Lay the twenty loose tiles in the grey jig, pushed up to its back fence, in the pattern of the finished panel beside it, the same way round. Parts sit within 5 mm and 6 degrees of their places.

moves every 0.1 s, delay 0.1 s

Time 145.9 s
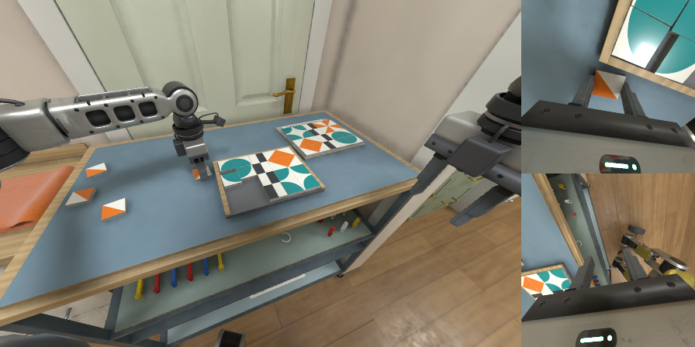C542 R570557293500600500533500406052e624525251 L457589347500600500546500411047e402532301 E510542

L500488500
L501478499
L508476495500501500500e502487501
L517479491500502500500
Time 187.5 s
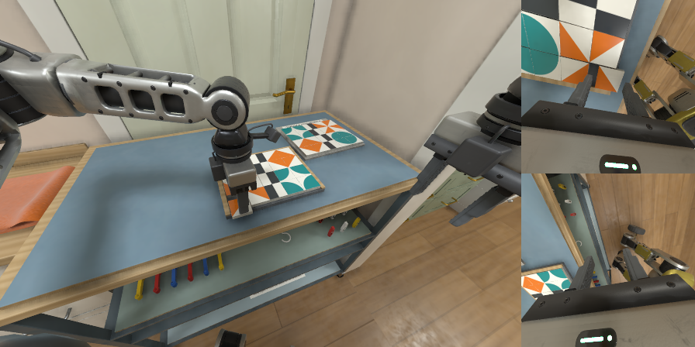C542 R570557293500600500533500406052e624525251 L489579313500600500534500406055e418516308 E510542

L500513499
L500513500
L500510500
L500506500
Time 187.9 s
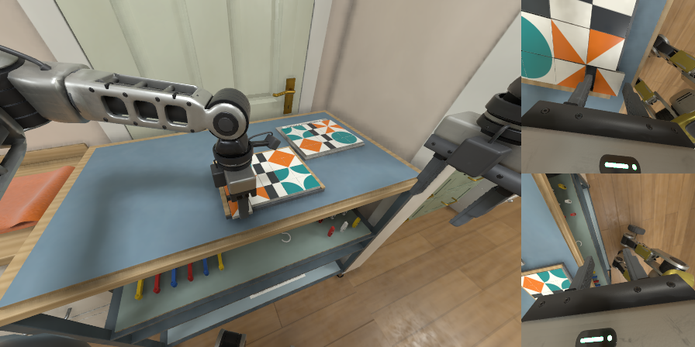C542 R570557293500600500533500406052e624525251 L489583313500600500533500406055e418518309 E510542

L500502500499500500487
hold
L500500500
Le500495499
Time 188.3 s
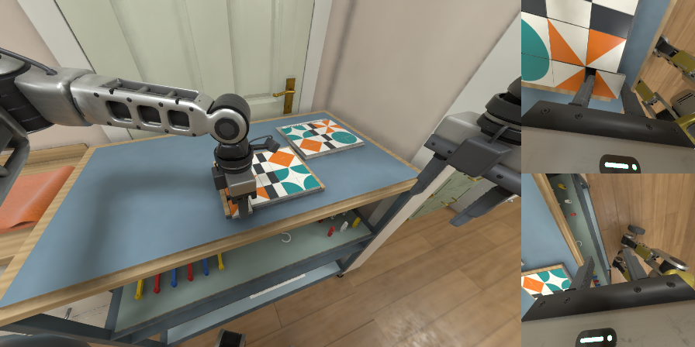C542 R570557293500600500533500406052e624525251 L489585313500600499533500406047e418519309 E510542

L500498500500500500490
L500488500
L500479500501502500500
L500482499500509500500
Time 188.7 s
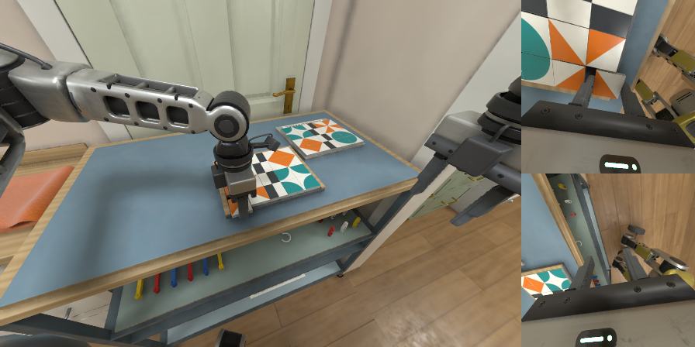C542 R570557293500600500533500406052e624525251 L489582313500600499533499406047e418517308 E510542

L500490499500518500500
L500495500500527500500
L500497500500533500500
L500498499500535500500
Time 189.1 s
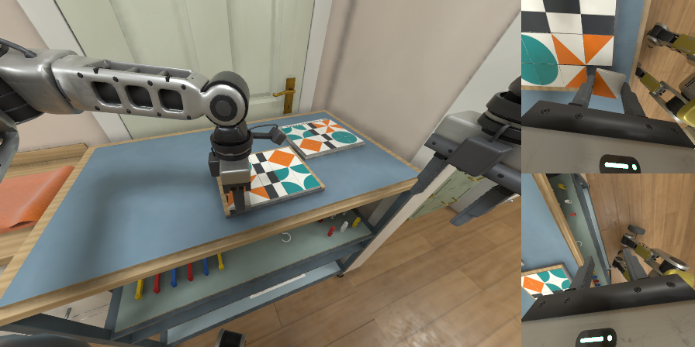C542 R570557293500600500533500406052e624525251 L489577313500600500508500400047e417515308 E510542

L500499499500535500500e499500500
L500500499500536500500
L500500499500536500500
L500500499500536500500
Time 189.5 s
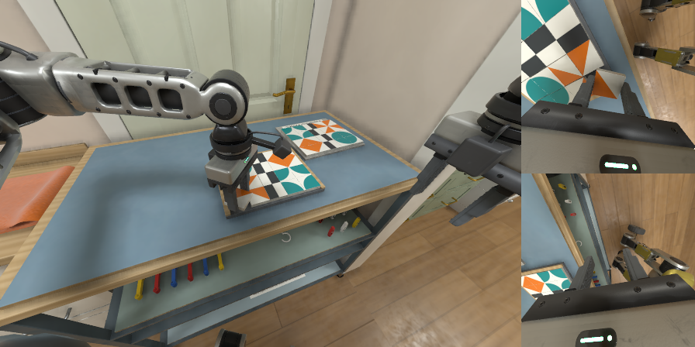C542 R570557293500600500533500406052e624525251 L489577313500600500457500410047e417517308 E510542

L500500499500536500500
L500500499500536500500e499500500
L501500499500535500500
L501500499500535500500
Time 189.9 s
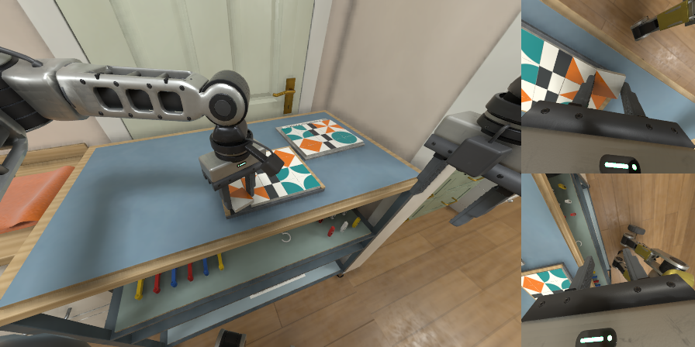C542 R570557293500600500533500406052e624525251 L489577312500600500416500445047e417518308 E510542

L500500500500536500500
L500500500500536500500
L500500499500536500500
L500500498500536500500e500500500
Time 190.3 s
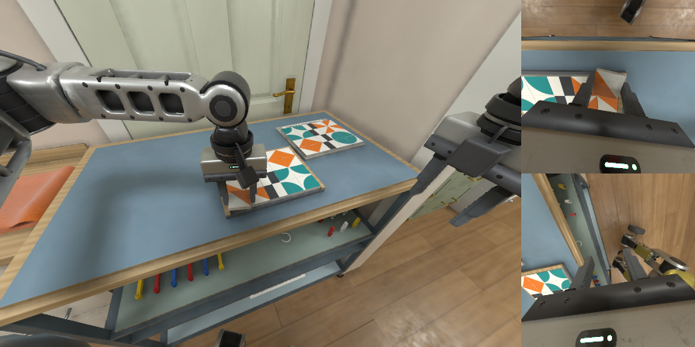C542 R570557293500600500533500406052e624525251 L489577312500600500400500495047e417520309 E510542

L500500499500536500500
L500499499500536500500
L500500499500535500500
L500500499500535500500
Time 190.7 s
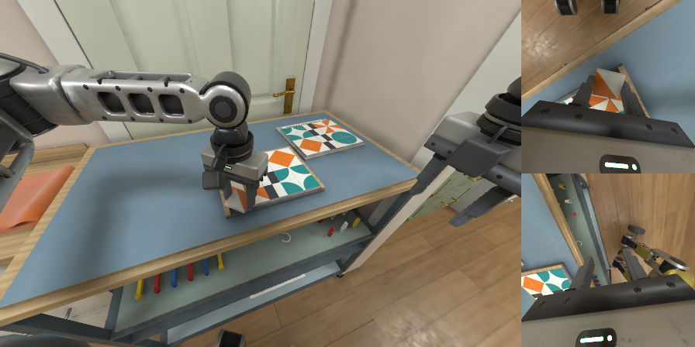C542 R570557293500600500533500406052e624525251 L489577311500600500412500548047e417521309 E510542

L500500499500536500500e500501500
L500501499500534500500
L500502499500530500500
R500500500 L500505500500520500500
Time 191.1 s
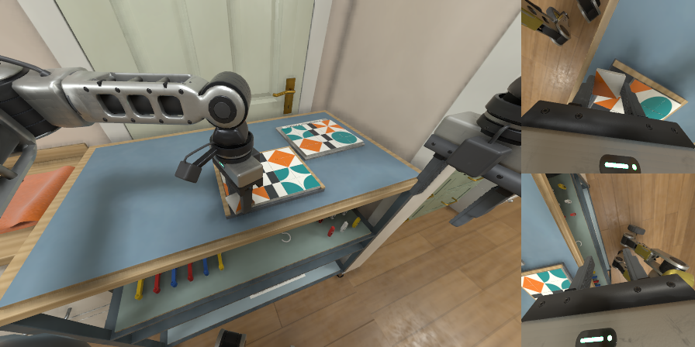C542 R570557293500600500533500405052e624525251 L489577311500600500448500585047e417522309 E510542

L500507500500509500505
L500506500
L500503500500501500500
hold
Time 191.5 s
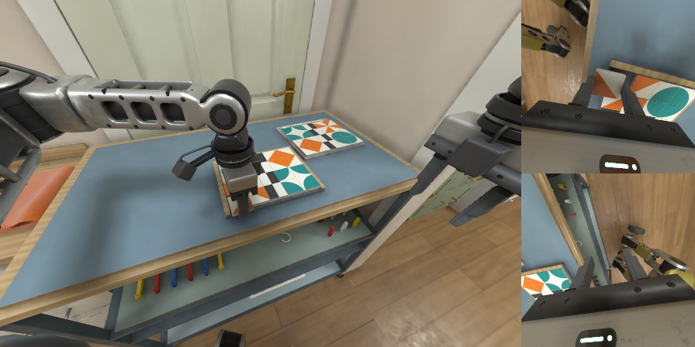C542 R570557293500600500533500406052e624525251 L489579311500600500464500593047e417524309 E510542

hold
hold
L500505499499501500500
L500510497
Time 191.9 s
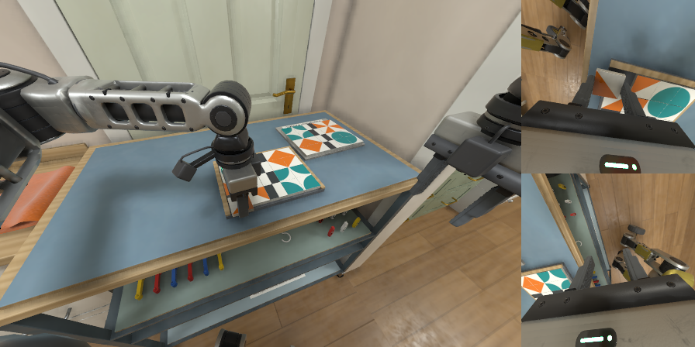C542 R570557293500600500533500406052e624525251 L489580311500600500465500594047e417524309 E510542

L502509499
L504505501
L502504501
L500505501
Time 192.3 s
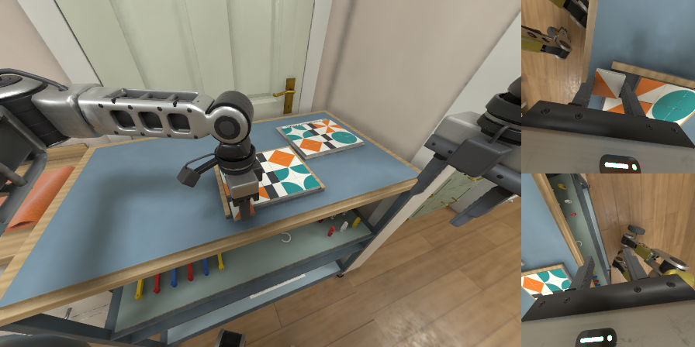C542 R570557293500600500533500406052e624525251 L490583311499600499466500594047e418526310 E510542

L498504506500501499500
L497502510
L498501508500500500500
L499501503500500500510
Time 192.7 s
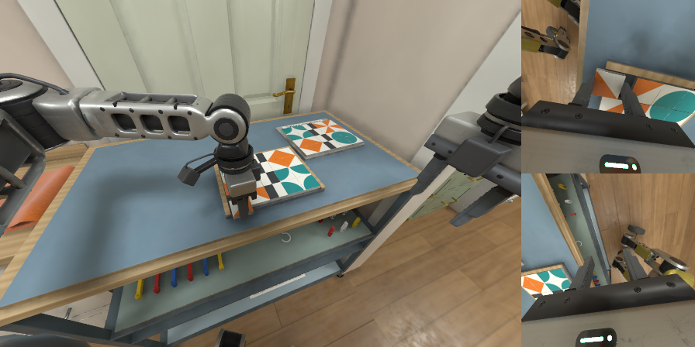C542 R570557293500600500533500406052e624525251 L489585313500600499467501594047e417527310 E510542

L500501501500500500505
hold
hold
L500499499501500501500
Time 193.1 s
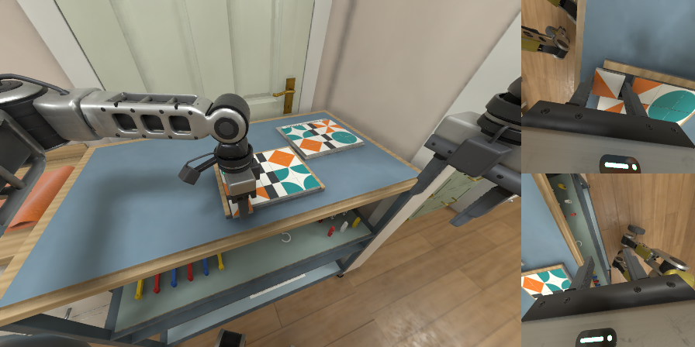C542 R570557293500600500533500406052e624525251 L489585314500600499467501594052e417527309 E510542

L500497499507500502500e505492501
L500495500512500504500
L500495502512500504500
L499497504509500503500
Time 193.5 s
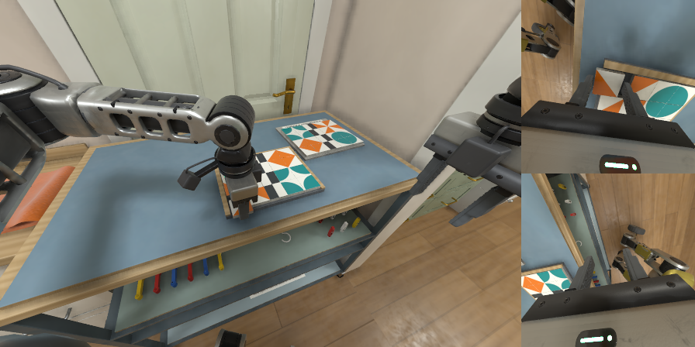C542 R570557293500600500533500406052e624525251 L489584314496599511467489594052e419525310 E510542

L497499508505500502500
L496500511502500501500
L497500509
L498500505
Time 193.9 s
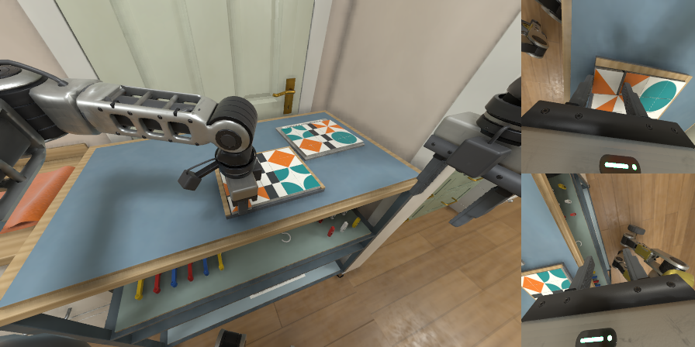C542 R570557293500600500533500406052e624525251 L488583317494598517467481593052e420523310 E510542

L500499500
L501497497
L501489497
L501480499500500500540
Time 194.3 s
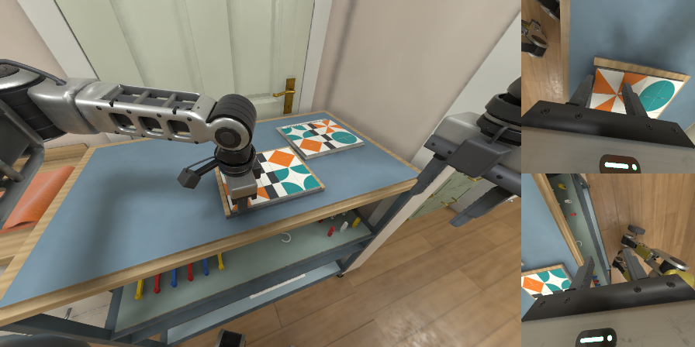C542 R570557293500600500533500406052e624525251 L488582317494598517467482593052e419523310 E510542

L500476501497498499540
L500474504494497498540
L500467506493496497524e498486496
L501459505493496497500e500483496
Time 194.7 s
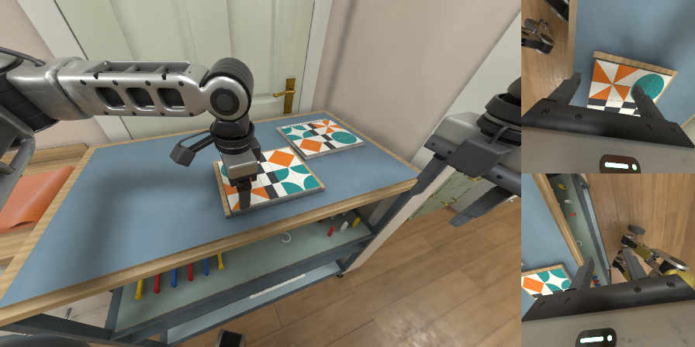C542 R570557293500600500533500406052e624525251 L488571318495599512464487592092e419519309 E510542

L501457505493496497500e501483496
L501463505494496498500
L501477504495497498500
L500490502
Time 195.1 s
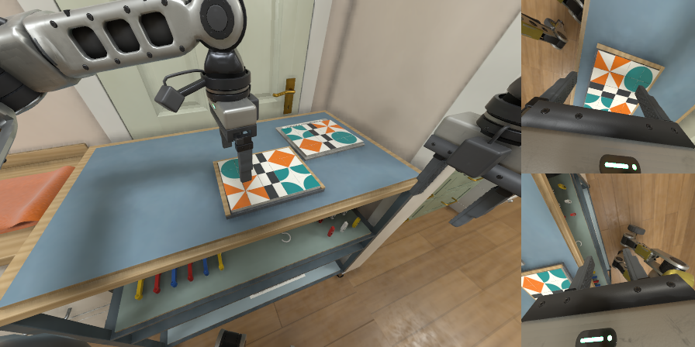C542 R570557292500600500533500406052e624525251 L488554320499600502458498591105e419512308 E510542

hold
hold
L500501500
hold
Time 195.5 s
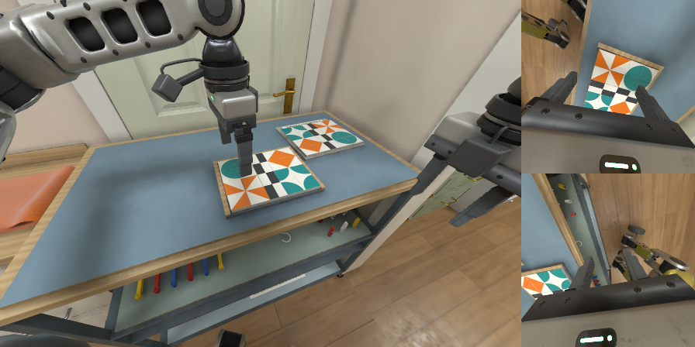C542 R570557293500600500533500406052e624525251 L488553320500600501457499591105e419512307 E510542

hold
hold
hold
hold
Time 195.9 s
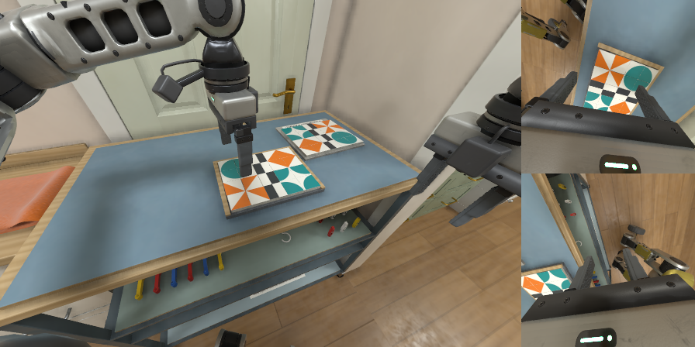C542 R570557293500600500533500406052e624525251 L488553320500600501457499590105e419512307 E510542

hold
hold
hold
hold
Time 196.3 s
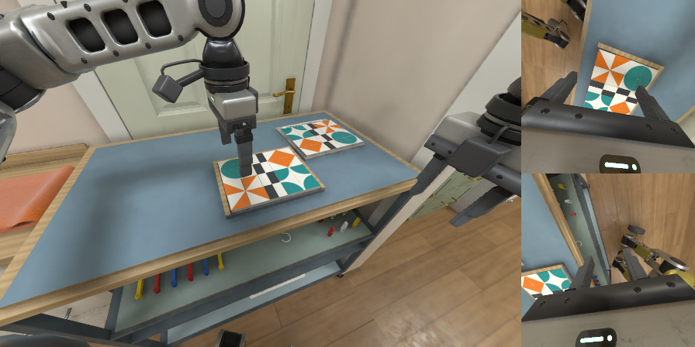C542 R570557293500600500533500406052e624525251 L488553320500600501457499590105e419512307 E510542

done
